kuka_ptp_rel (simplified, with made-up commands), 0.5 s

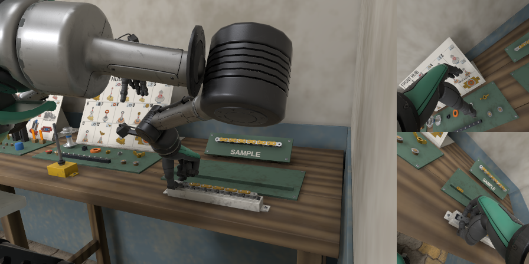R joints 64 75 -92 131 25 -58 77, 404 -227 22, -1 0 -100, 100 -1 -1, 3, tips 17 34 107, 18 58 108, 6 45 63, -10 43 55, -22 42 51. L joints 58 3 -34 88 12 -100 34, 589 24 223, 0 0 -100, -100 0 0, 96, tips 15 12 123, 21 -106 124, 4 -106 125, -13 -107 122, -28 -104 102. Torso joints 284. Base. Camera -210 -598 370, 86 43 -28, 43 -90 -6

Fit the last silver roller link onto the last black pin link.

R: PTP_REL {A1 0.33, A2 0.30, A3 0.27, A4 0.45, A5 0.61, A6 -0.30, A7 -0.34}
R: GRIP(5.9)
R: SET_thumb({thumb_x 0.8, thumb_y -1.3, thumb_z 0.2})
R: SET_index({index_x 0.1, index_y 3.3, index_z -0.3})
